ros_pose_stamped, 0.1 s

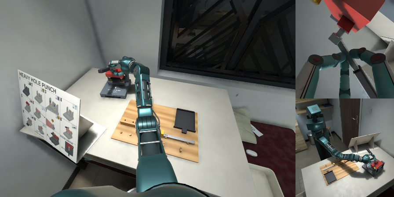R 501 585 190, -24 94 -25, -95 -28 -12, 5, tips 0 -6 149, 16 9 152, -6 3 150. Base. Head 34 46. Camera 96 45 562, 58 39 -71, 56 -83 0
pose: {position: {x: 0.5008, y: 0.5849, z: 0.1903}, orientation: {x: -0.655, y: 0.445, z: 0.460, w: 0.402}}
gripper: {position: 0.0048}
thumb: {thumb_x: 0.0000, thumb_y: -0.0063, thumb_z: 0.1490}
index: {index_x: 0.0163, index_y: 0.0094, index_z: 0.1521}
middle: {middle_x: -0.0060, middle_y: 0.0035, middle_z: 0.1498}
base: {forward: 0.0000, left: 0.0000, turn_left: 0.000}
head: {pan: 0.596, tilt: 0.794}

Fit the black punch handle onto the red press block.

pose: {position: {x: 0.5009, y: 0.5816, z: 0.1828}, orientation: {x: -0.649, y: 0.424, z: 0.464, w: 0.430}}
gripper: {position: 0.0107}
thumb: {thumb_x: 0.0000, thumb_y: 0.0085, thumb_z: 0.1398}
index: {index_x: -0.0128, index_y: -0.0076, index_z: 0.1327}
middle: {middle_x: 0.0159, middle_y: -0.0082, middle_z: 0.1325}
base: {forward: 0.0001, left: 0.0000, turn_left: 0.000}
